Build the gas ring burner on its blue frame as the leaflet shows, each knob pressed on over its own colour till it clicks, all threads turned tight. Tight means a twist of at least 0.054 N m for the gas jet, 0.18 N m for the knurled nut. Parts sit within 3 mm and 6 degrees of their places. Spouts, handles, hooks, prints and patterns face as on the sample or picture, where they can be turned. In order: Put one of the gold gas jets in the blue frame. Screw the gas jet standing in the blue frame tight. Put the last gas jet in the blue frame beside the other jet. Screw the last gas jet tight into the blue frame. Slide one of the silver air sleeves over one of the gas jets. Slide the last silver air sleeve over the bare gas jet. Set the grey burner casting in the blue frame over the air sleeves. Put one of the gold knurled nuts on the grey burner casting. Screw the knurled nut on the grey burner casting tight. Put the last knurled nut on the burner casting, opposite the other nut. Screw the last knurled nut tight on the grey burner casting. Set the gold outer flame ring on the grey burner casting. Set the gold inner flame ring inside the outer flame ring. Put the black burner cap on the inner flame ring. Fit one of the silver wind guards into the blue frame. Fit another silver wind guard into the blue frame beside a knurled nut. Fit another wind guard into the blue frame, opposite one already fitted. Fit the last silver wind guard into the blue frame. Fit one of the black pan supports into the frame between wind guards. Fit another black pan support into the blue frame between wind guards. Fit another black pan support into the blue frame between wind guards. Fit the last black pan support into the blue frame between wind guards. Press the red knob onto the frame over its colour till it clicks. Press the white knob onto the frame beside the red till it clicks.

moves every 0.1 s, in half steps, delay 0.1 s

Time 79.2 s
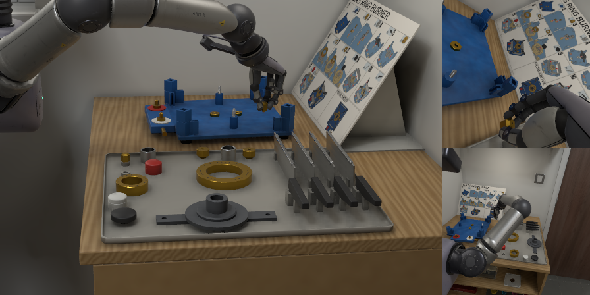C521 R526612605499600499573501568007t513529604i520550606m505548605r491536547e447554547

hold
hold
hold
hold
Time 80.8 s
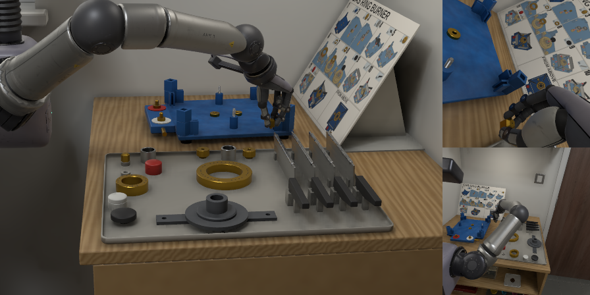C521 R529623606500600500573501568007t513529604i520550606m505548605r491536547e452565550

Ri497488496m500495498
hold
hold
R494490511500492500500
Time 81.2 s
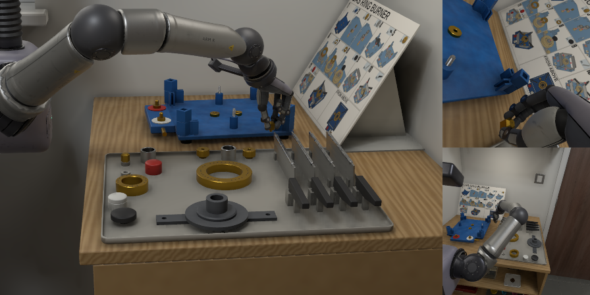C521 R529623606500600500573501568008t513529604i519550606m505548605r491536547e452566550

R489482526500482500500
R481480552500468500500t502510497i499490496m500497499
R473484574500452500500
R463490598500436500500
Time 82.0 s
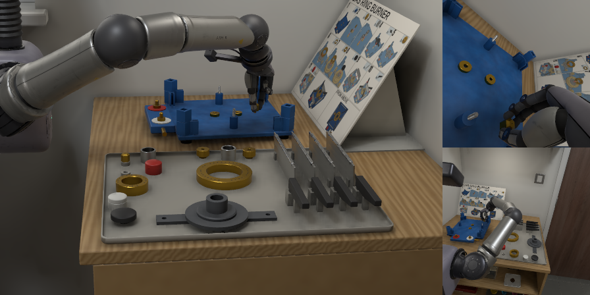C521 R520620633500600499520501598008t512528604i520549605m505548605r491536547e462573561

R459508604500430500500
R470518578500448500500t503515495i498490496
R480526554500464500500t503516495i497489496m499495498
R488522529
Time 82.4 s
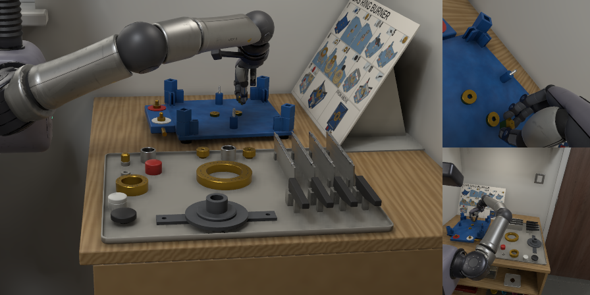C521 R514623648500600499485501599007t513528604i520549605m505548605r491536547e467578574

R493512514502492499500
Rt503516494i498488495
hold
R498500501500500500500
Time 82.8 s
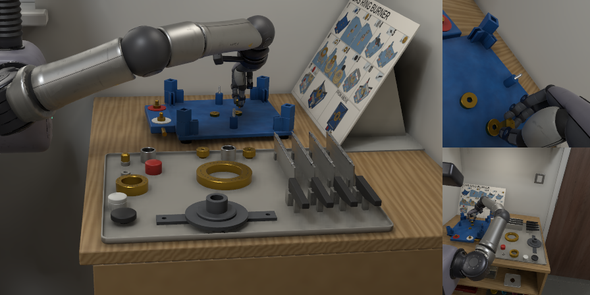C521 R514625649500600500481500598007t513529604i520550606m505547605r491536547e468579575

hold
hold
R493500494
R490502491
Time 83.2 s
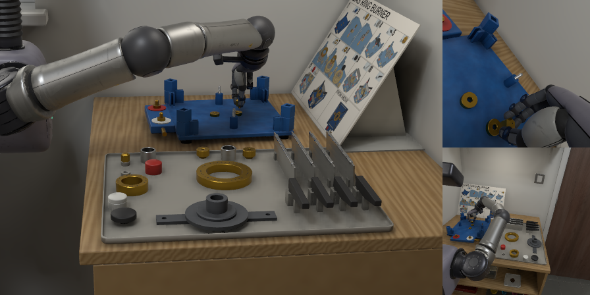C521 R514625649500600500481500598007t513529604i520550606m504548605r491536547e468579575

R490504491
R491504495
R496506500t501515494
R498508501t501510497i498490497m501497499
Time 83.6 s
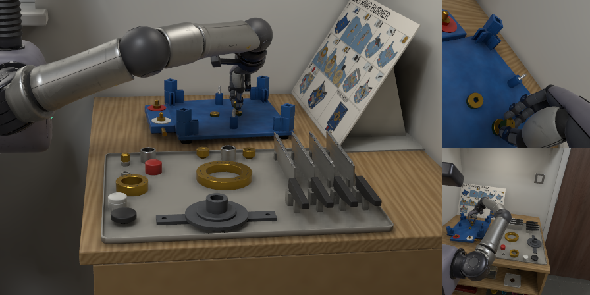C521 R512626648500600500482500598007t513529604i520550605m504548605r491536547e468579573

R498508501
R498508501
R498506501
R498506501498500501500t502513496i498490496
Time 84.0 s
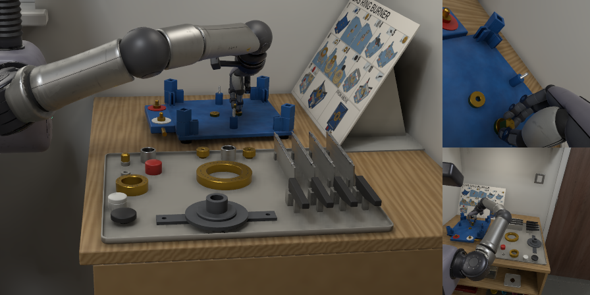C521 R512627648500600500482500598008t513528604i520549606m505548605r491536547e468579573

R498504501t502515495m500496498
Rt502516494i498489495m499495497
R498504501
hold
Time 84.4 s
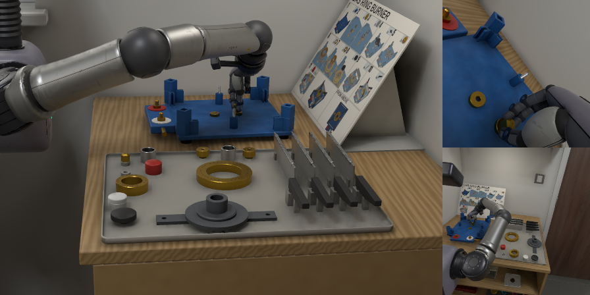C521 R512627648500600500482500598007t512529604i521549605m505548605r491536547e468580573

Rm500495498e506514493
Re511528489
Re513540486
Re514546487
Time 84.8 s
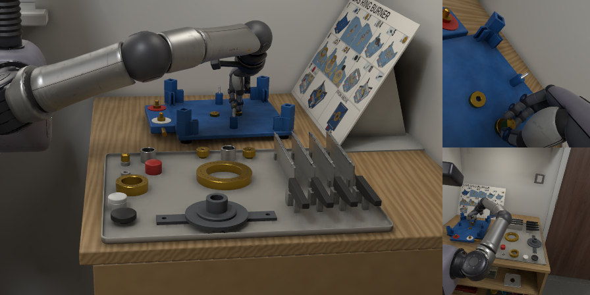C521 R512627648500600500481500598007t512529604i521549605m505548605r491536547e469583572

Rt503514495e513548490
R498504501500510500500e510542483
R498504501500542500500e498514464
R498500501500576500500
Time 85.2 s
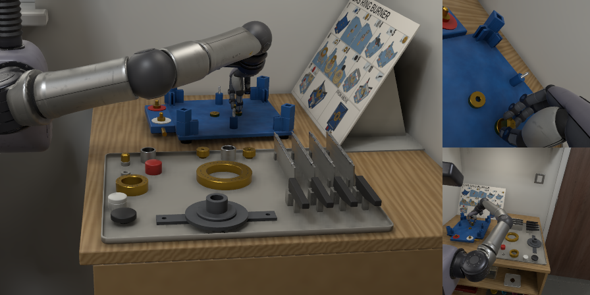C521 R512627648500600500488500599007t513529604i521548605m505548605r491536547e471589569

R497498499500604500500
R496498502500620500500e460412472
R496500502502626499500
R496498502502630499500
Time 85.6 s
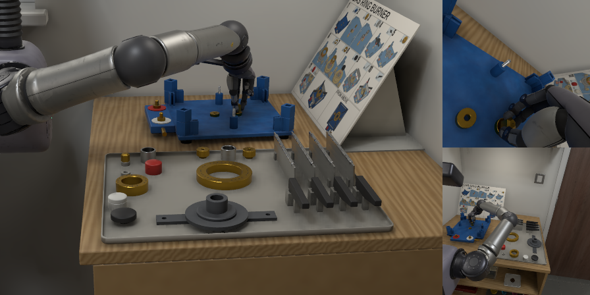C521 R512627648500600499550501587007t513529604i521548605m505548605r491536547e465577564

R494498502502632499500e443388574
R497498503500638500500
R497498503499642498500e451432621
R497498503499642498500
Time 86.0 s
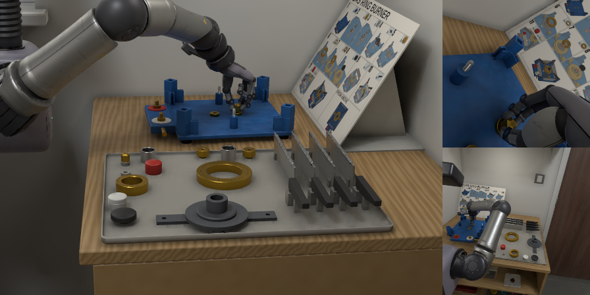C521 R512627648498600500596501527007t513529604i521548605m505548605r491536547e456560578

R499498503498634496500
R500496504499620498500e482508612
R498496505499586498500
hold
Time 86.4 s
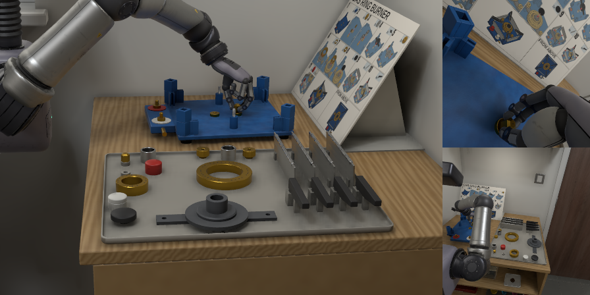C521 R512627648500600500591500458007t513529604i521548605m505548605r491536547e452559597

hold
R497498503500506500500
R497498503500502500500
hold
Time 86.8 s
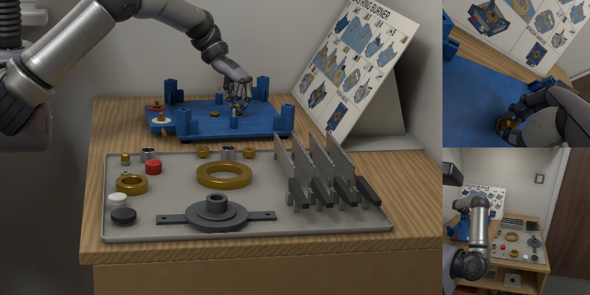C521 R512627648500600500587500451007t512529604i521548605m505548605r491536547e452560599

hold
R501498502500496500500t502508498i498494498m500496499
R501498502500488500500t500501500i500499500m500499500
R503498501500464500500t500499500i500501500m500501500
R501498502500434500500t500498500i500502500m500503500e506488439
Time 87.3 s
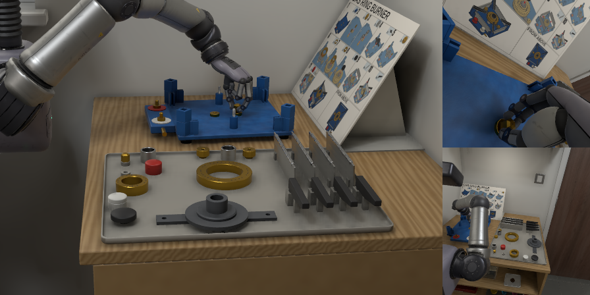C521 R512627648500600500589500454009t512527604i521549605m504548605r491536547e452560599

R500498500501406502500t500497500i500504500m500505500
R498498501501386502500t500495500i500507500m500509500r500499501
R498498501500378500500t500486500i500515500m500516500r500499504e530522385
R496498502502374499500i499514500m501514500r500499504
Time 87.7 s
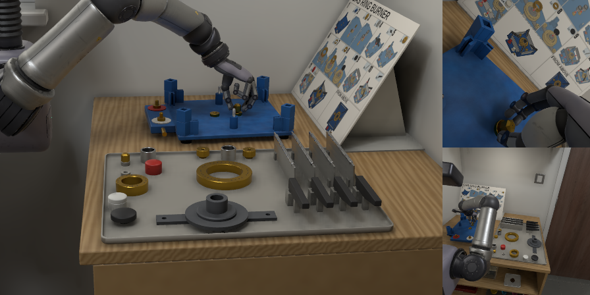C521 R513627648499600500600501506020t512522604i521555605m504556605r492536548e454558587

R498498501502374499500i499510500r500499505
R500498500502372499500r500499504
R502498499499372498500r500499504e555610431
R502500499501374497500
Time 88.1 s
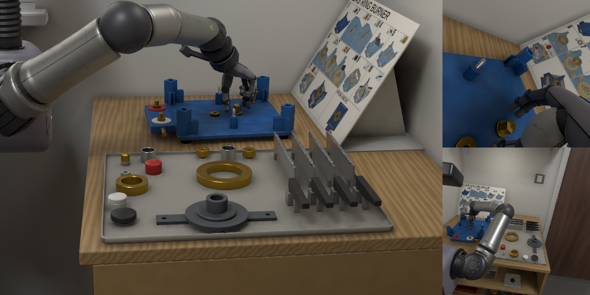C521 R512627649499600500570501571043t512511604i520567605m505567605r492534554e460567569

R502500499501382497500
R499500503502396499500
R498500520502430499500
R496502536500462500500
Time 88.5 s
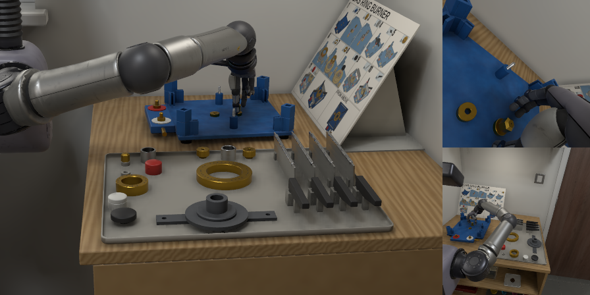C521 R513627649499600500508500600044t512511604i520567605m505567605r492534556e469586566

R491500536
R485500526
R484500518
R484500520t502504500
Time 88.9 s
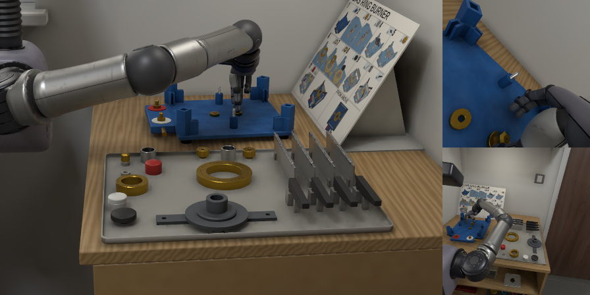C521 R511627654499600500502500600048t511507604i520567605m505567605r492534556e470587571

R490500524
R497498528t502507500
R508498525t500509500
R518500521t498510500e504510524
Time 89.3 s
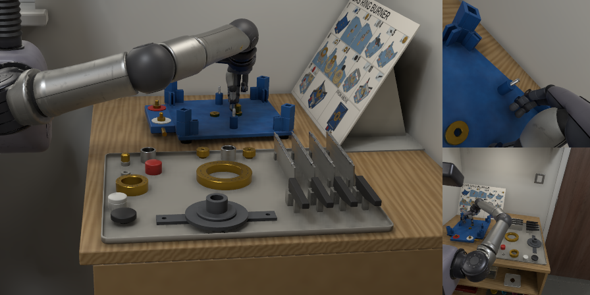C521 R510627657499600500502500600047t517508605i520567605m505567605r492534556e470586574

R526500511t496509500e505514522
R530502498t495505500
R522500486t495501500
R513500479t498497500
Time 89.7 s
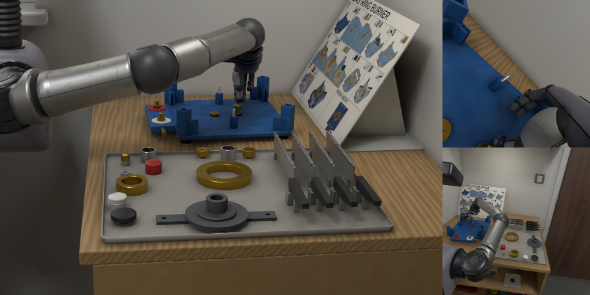C521 R515628658499600500502500600038t513517605i520567605m505567605r492534556e471588577

R499498477t500495500
R489498479t501495500
R480498484t501496500
R478498490t502496500
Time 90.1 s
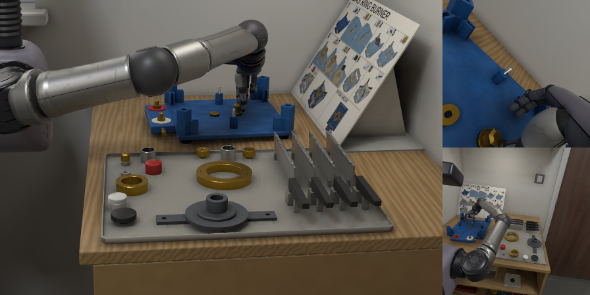C521 R515628654500600500502500600042t510513604i520567605m505567605r492534556e471588573

R475498498
R476498506t505498500
R479498513t506500500
R484498518t506502500
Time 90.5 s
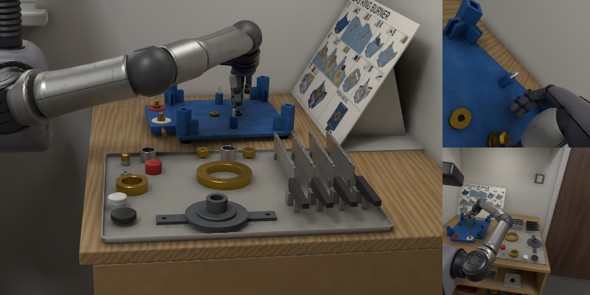C521 R512628653500600500502500600048t511507604i520567605m505567605r492534556e470587571

R490498524t504505500
R497498528t502506500
R508498525t500507500
R517500519t498507500
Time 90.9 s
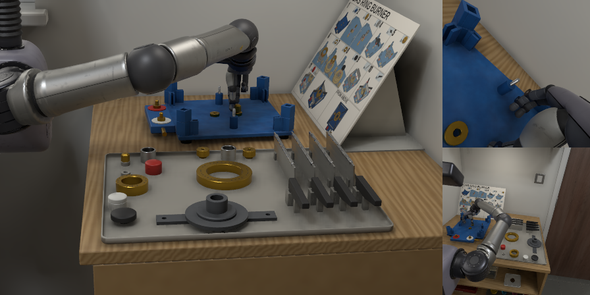C521 R511628657500600500502500600046t518508604i520567605m505567605r492534556e471587574

R524500510t496506500
R528500499t494504500
R524500485t494501500
R516500476t495499500
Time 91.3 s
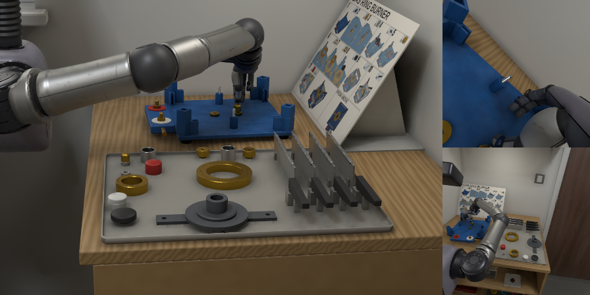C521 R514628658500600500502500600039t515516604i520567605m505567605r492534556e471587577

R502500473t496497500
R489498479t499496500
R481498486t501496500
R479498492t503496501e500504478
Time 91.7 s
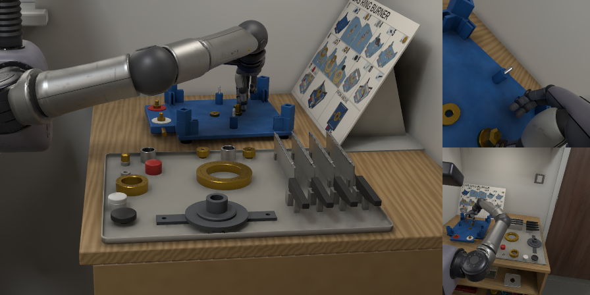C521 R515628654500600500502500600042t509513604i520567605m505567605r492534556e471587573

R481498497t504497501e500506485
Re498502490
Rt505500500
Rt505502500
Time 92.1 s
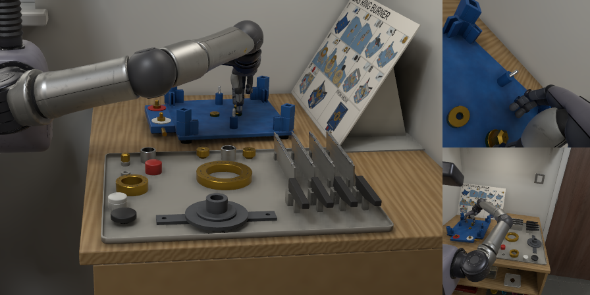C521 R513628653500600500502500600047t510508605i520567605m505567605r492534556e471588571

Rt505503500
Rt504504500
Rt504505500
R493498503
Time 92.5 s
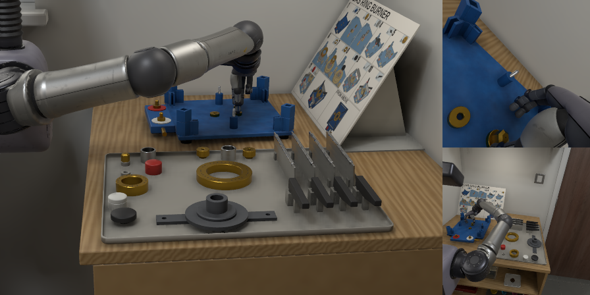C521 R513628653500600500502500600047t513508605i520567605m505567605r492534556e471588571

R487498505t503506500
R483498512
R484498518t502507499
R490498522t501508499
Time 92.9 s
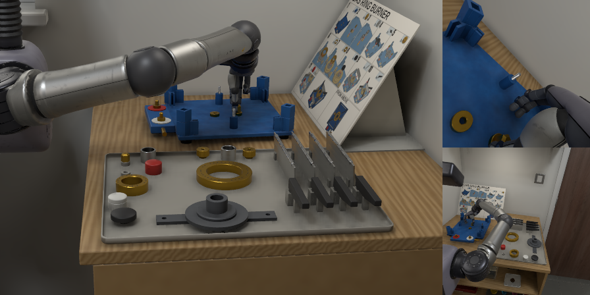C521 R511628654499600500502500600046t516509605i520567605m505567605r492534556e470587571

R498498525t499507499
R508498523t497506500
R515500520t496504500
R522500510t496502500
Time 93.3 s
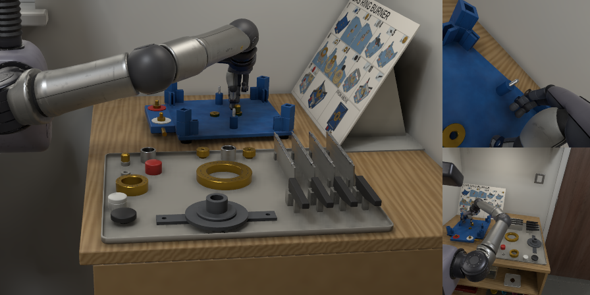C521 R511628658500600500502500600039t516516604i520567605m505567605r492534556e471587574

R525500502t496499500
R524500490t496497500
R516498482t499496500
R505498476t500495500
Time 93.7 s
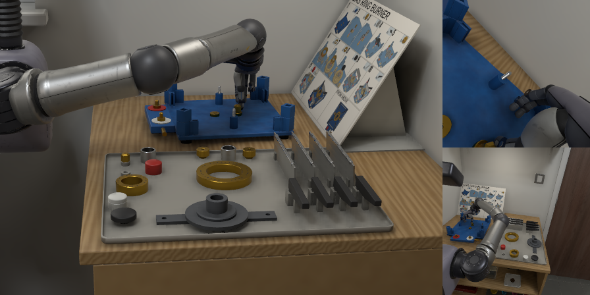C521 R515628658499600500502500600039t512516604i520567605m505567605r492534556e471588577

R492498477
R482498484
R478498490t501497501
R476498495t503497501
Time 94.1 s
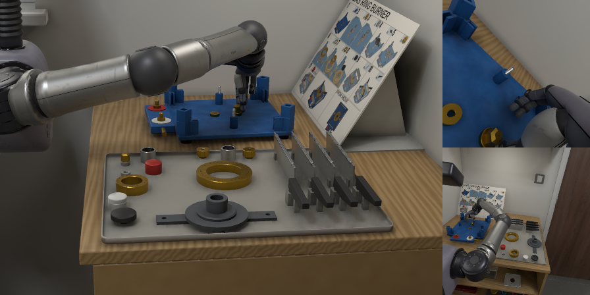C521 R514628654500600500502500600043t509512604i520567605m505567605r492534556e471588572

R475498502
R478498509t506500500
R481500517t506502500
R488500523t505504500
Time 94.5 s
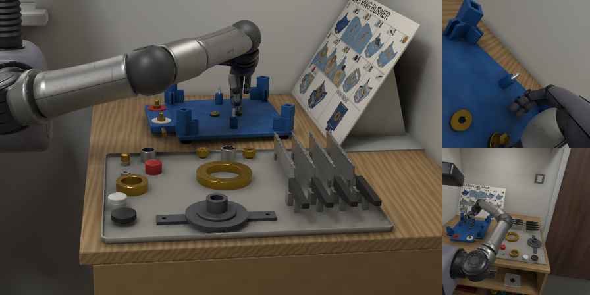C521 R511628654500600500502500600049t511506604i520567605m505567605r492534556e470587571

R494500527t504506500
R505498526t501508500
R514498522t499508500
R523500514t497507500e504512524
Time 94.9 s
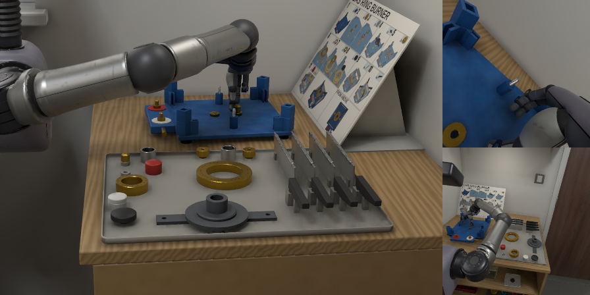C521 R511628657500600500502500600046t518509605i520567605m505567605r492534556e470586573

R530500505t495505500e504516520
R527502493t494502500
R520500481t494499500
R504498474t497497500
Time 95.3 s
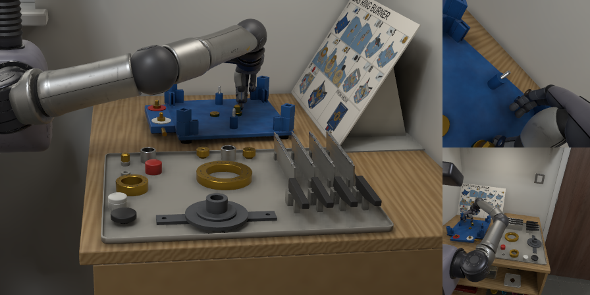C521 R516628657500600500502500600039t513515605i520567605m505567605r492534556e471589577

R491496473t500496500
R481498480
R476500489
R475500498t502498500
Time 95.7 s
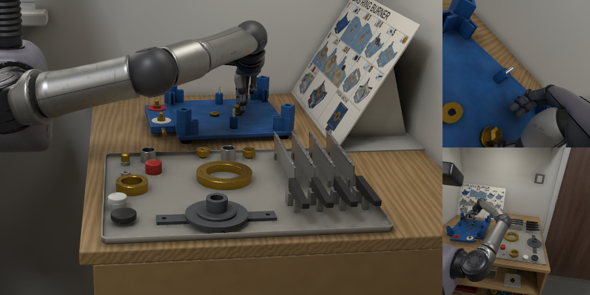C521 R515628654500600500502500600042t510513604i520567605m505567605r492534556e471588573

R474498505
R477498512t505500500
R479498518t506502500
R486498523t508504501
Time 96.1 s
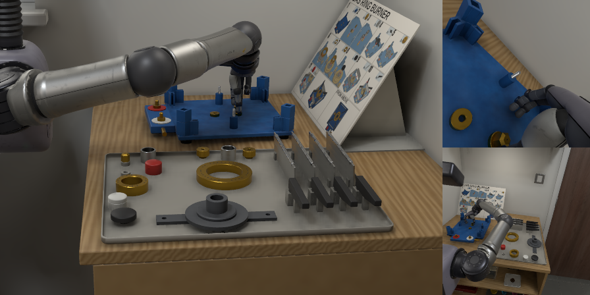C521 R512628654500600500502500600049t507506604i520567605m505567605r492534556e470587571

R490496528t510506501
R497496529t511510501
R505498528t513514501
R512498523t513518500
